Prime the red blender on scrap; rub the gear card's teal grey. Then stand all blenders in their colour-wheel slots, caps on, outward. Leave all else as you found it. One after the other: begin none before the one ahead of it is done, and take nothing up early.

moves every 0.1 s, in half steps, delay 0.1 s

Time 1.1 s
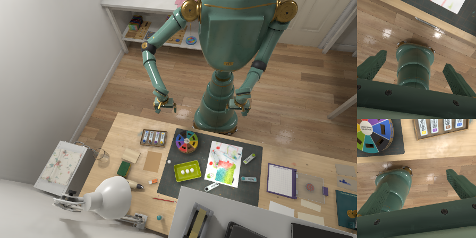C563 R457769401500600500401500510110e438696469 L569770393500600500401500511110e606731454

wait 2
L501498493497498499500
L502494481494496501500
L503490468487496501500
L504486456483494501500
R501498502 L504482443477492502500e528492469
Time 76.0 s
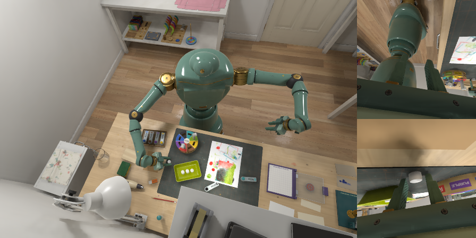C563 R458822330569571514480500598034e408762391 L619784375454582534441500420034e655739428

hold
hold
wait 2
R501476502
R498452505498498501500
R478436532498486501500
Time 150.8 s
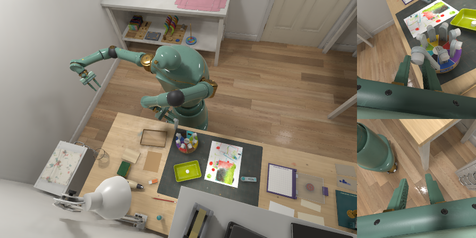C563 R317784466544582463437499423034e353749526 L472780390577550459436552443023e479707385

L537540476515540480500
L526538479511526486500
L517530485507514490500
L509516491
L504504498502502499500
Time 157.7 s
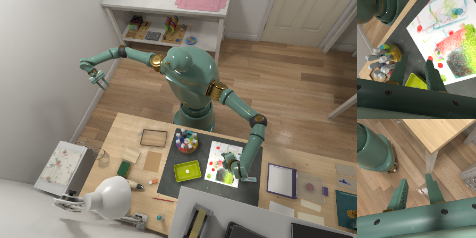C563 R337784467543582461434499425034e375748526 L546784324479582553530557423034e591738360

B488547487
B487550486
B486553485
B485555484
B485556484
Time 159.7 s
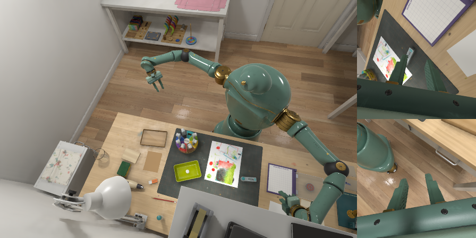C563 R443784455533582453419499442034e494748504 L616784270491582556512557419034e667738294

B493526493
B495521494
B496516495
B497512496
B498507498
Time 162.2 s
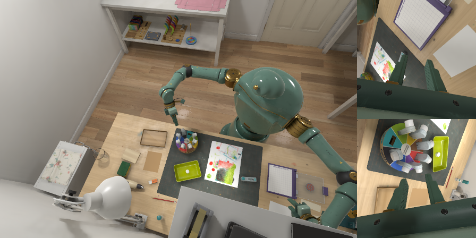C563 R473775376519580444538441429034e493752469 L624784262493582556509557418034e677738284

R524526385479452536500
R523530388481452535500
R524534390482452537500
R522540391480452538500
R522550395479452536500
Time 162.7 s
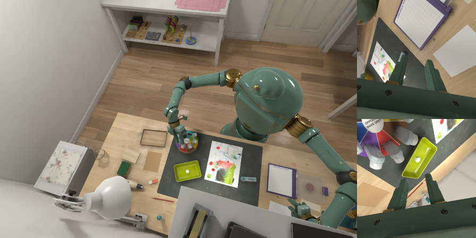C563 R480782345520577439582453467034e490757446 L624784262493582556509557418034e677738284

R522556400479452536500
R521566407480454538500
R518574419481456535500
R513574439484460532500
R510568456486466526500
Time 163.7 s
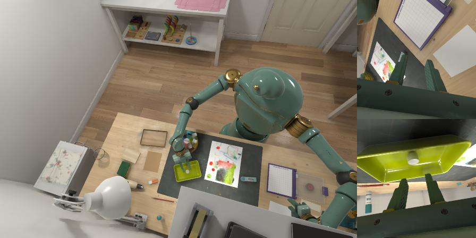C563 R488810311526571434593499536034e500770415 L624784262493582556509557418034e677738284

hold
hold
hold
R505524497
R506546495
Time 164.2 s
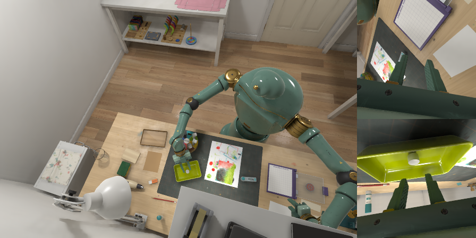C563 R488811311526570434593500536034e500771415 L624784262493582557509557418034e677738284

R505548496502500499500
R502536499
R503520501
hold
hold
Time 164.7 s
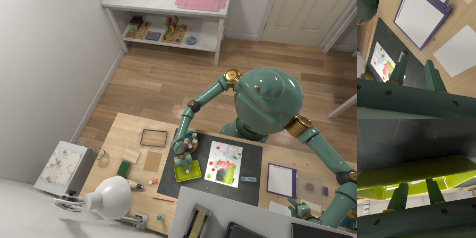C563 R489821310526571434593499536034e503775413 L624784262493582556509557418034e677738284

R501500502500500500466
hold
hold
hold
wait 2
R498476501499500503500
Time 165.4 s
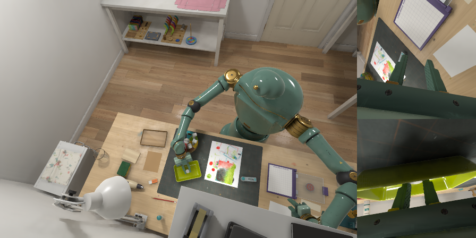C563 R489821310526571434593499536023e503775413 L624784262493582557509557418034e677738284

R503450501
R528428498498490501500
R557420494500480500500
R584428492500476500500
R608444490499472498500
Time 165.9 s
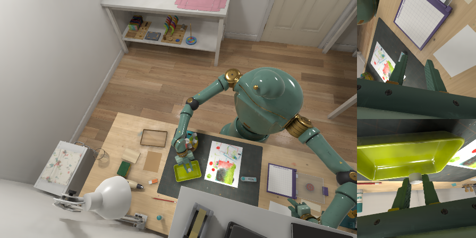C563 R495807310529571436590501543023e500769414 L624784262493582557509557418034e677738284

R618460487499470498500
R624472487502470499500
R627484488502470499500
R625492488500470500500
R625500488499470498500
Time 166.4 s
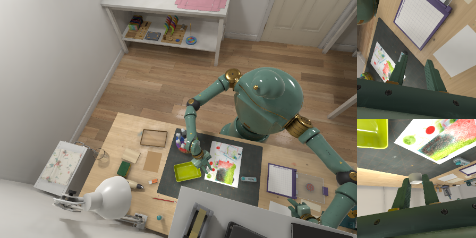C563 R526797306545571446576500565023e502766409 L624784262493582557509557418034e677738284

R623508489499472498500
R621516490500472500500
R615524491500472500500
R598534492499476498500
R576538493499480498500
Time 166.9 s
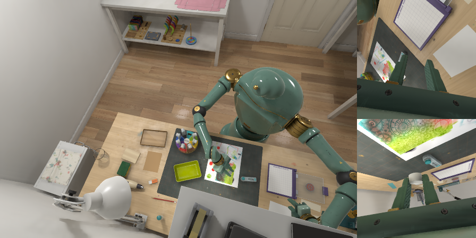C563 R560801304558571461555500583023e512768396 L624784262493582556509557418034e677738284

R549536497500486500500
R529528500498490501500
R513516500
R504506500500498500500
hold
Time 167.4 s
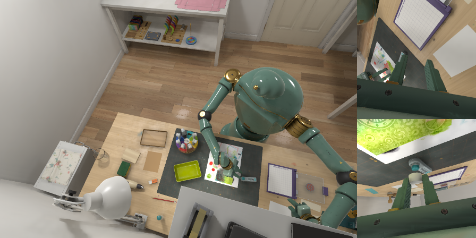C563 R572809302563570468545501589023e519772391 L624784262493582556509557418034e677738284

R501500502
hold
hold
R520500491
R537504480
R539512480
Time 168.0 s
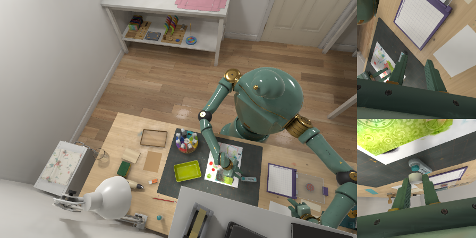C563 R574810302564570468544500590023e521772390 L624784262493582556510557418034e677738284

R528518485
R515520493
R504522498
R500520500
R501520502
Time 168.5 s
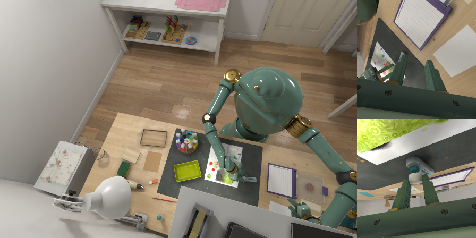C563 R580815298563571468544500590023e527774386 L624784262493582556509557418034e677738284

R501520502
R501518502
R501510502
hold
R500506500503500501500
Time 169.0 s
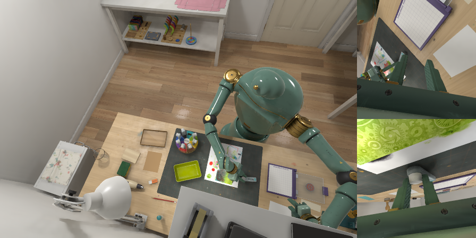C563 R580819298564570468544501590023e528776386 L624784262493582556509557418034e677738284

hold
hold
R501502502500500500514
R501498502500500500508
R499494503
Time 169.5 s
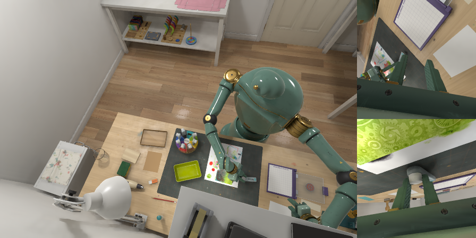C563 R580819298563571469544500590027e528776386 L624784262493582557509557418034e677738284

R497488503
hold
hold
R500498500500500500469
hold
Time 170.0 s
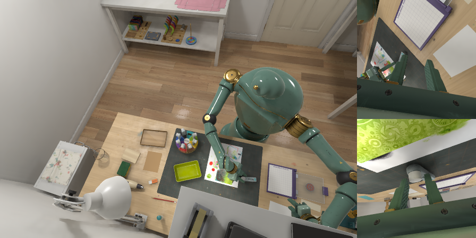C563 R580818299563571469544500590031e527776387 L624784262493582557509557418034e677738284

hold
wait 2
R501502502
R501506502
R500508500
R500510500
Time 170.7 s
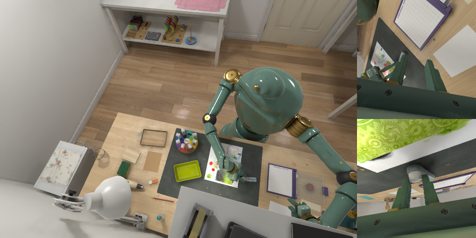C563 R580818299564570468544500590023e527776387 L624784262493582556509557418034e677738284

R500512500
hold
hold
R501490502
R501464502
R497424503494496507500
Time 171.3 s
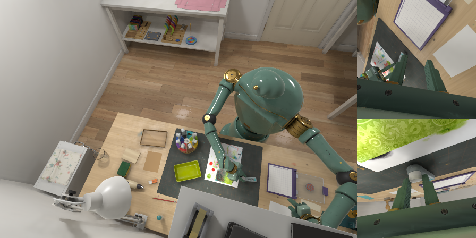C563 R580816299563571468544500590023e527776387 L624784262493582557510557418034e677738284

R491398509486492513500e468450506
R482388519480488518500
R474386530475484523500
R466392540474484525500
R461396549475482527500
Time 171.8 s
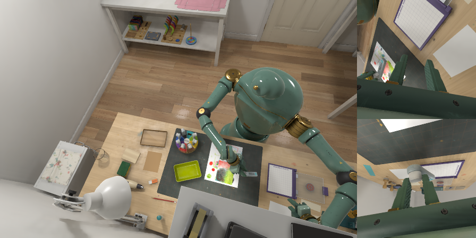C563 R575789303555574462534522591023e517761389 L624784262493582557509557418034e677738284

R454406559477482526500
R449414566477482526500
R444424574478482528500
R440432579479482530500
R436442585479482530500
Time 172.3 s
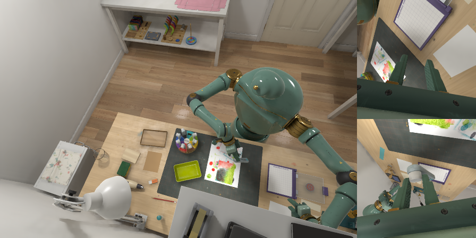C563 R561765321542577451510549586023e502744405 L624784262493582557509557418034e677738284

R431454589481482531500
R428464591483480530500
R427472594483480530500
R425484594484482532500
R422494594485482534500
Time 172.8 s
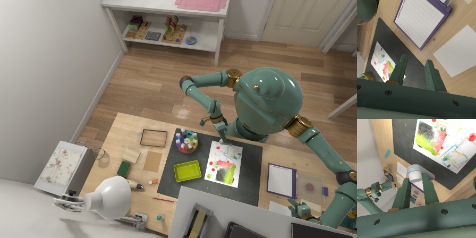C563 R542755345528577442480564574023e492737433 L624784262493582557509557418034e677738284

R421506592485482534500
R421516592485482534500
R420528590487484533500
R420538584487484533500
R422554574487484535500
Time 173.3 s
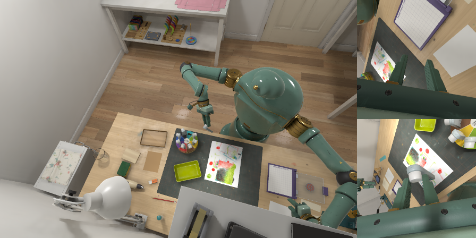C563 R520759369514574434449563559023e493742468 L624784262493582557509557418034e677738284

R425568566490484536500
R431580552490484536500
R438586538490486536500
R453584522492488530500
R465574510494490525500
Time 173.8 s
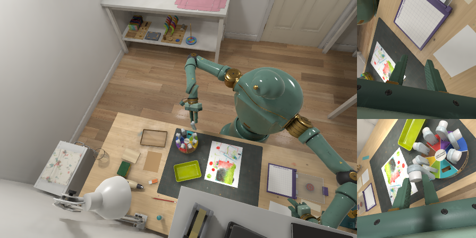C563 R501779383501568427423547543023e505749494 L624784262493582557509557418034e677738284

R477556502496494520500
R486538498498496514500
R495520498499498507500
R497506499
R500500500498500501500
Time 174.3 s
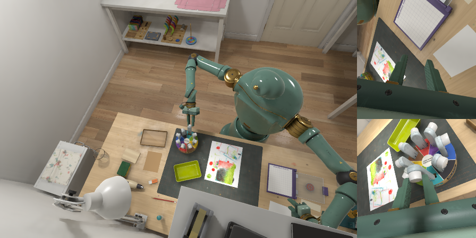C563 R496791383496566425415538537023e507752497 L624784262493582556509557418034e677738284

hold
hold
R499508494
R497516488500498500500
R498518490
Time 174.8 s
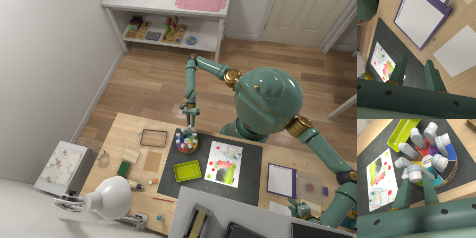C563 R496792382496565424415538537023e506752496 L624784262493582556509557418034e677738284

R499514498
R501512502
R501512502
hold
hold
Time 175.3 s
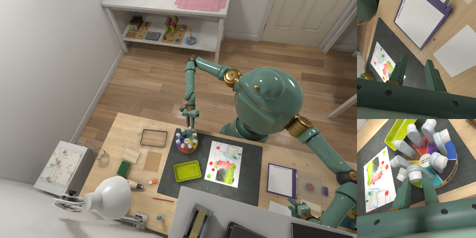C563 R496796381497565424415538536023e505753495 L624784262493582556509557418034e677738284

hold
R500512500
R500524500
R500526500
R501522502500500500514
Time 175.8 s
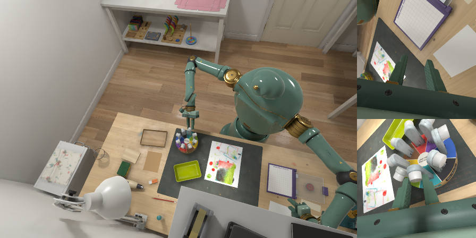C563 R495800381497565424415538536023e505754494 L624784262493582556509557418034e677738284

R503512501500500500511
hold
hold
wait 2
R503486521
R505472540502502499500
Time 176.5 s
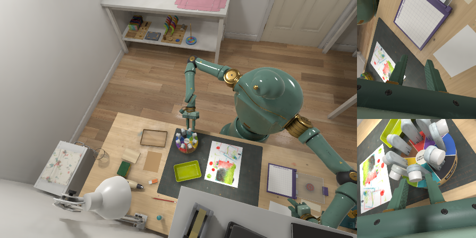C563 R496802381497565424415538536034e505755494 L624784262493582556509557418034e677738284

R504454551514514487500
R499444555527526472500
R489444558537538465500
R481450564542546463500
R474458572545552464500
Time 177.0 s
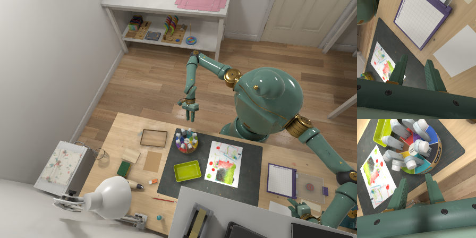C563 R495790394496578438430542557034e510749500 L624784262493582557509557418034e677738284

R469468576547554467500
R465480580547558474500
R463488581547558478526
R466498573542554485500
R470506563537546489500
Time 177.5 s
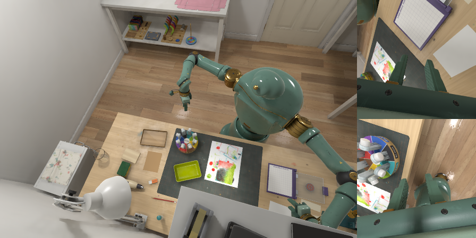C563 R486783415498597477481523595038e506748496 L624784262493582557509557418034e677738284

R477510546529536495500
R487510528522524499500e491492491
R494508516513512499500
R497502508504506500500
hold
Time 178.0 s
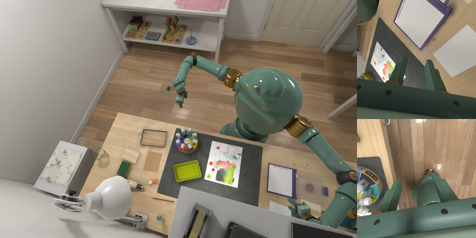C563 R481785426500600500510500600060e504747493 L624784262493582556509557418034e677738284

hold
hold
hold
R500500500
hold
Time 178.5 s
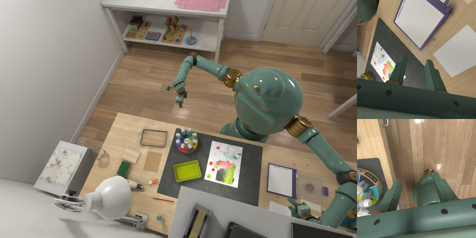C563 R481785426500600500511500599060e504747493 L624784262493582557509557418034e677738284

hold
hold
hold
hold
hold
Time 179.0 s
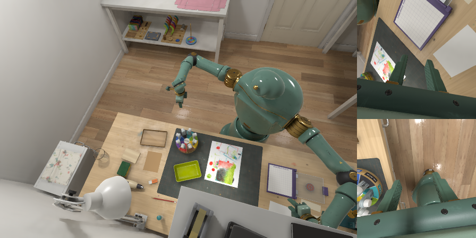C563 R480785426500600500511500599060e504747493 L624784262493582557509557418034e677738284

done
